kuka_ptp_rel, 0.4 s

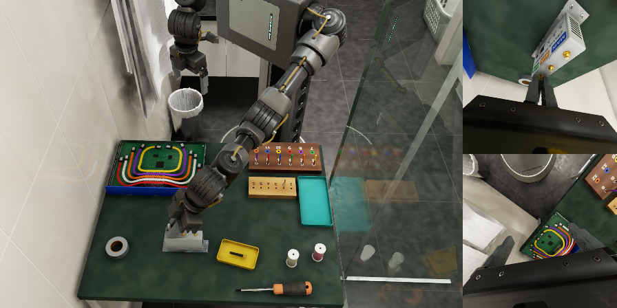R joints 142 -8 -129 101 -34 43 -158, 457 12 235, 0 0 -100, 0 100 0, 110. L joints 65 0 25 44 -9 -83 -39, 818 280 89, 46 -29 -84, 54 84 0, 8. Torso joints 654. Camera 1111 763 1077, -47 -42 -77, -66 75 0

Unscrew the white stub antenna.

L: PTP_REL {A1 -5.00, A2 -0.97, A3 -14.63, A4 8.90, A5 14.54, A6 2.26, A7 15.80}
L: GRIP(0.0)
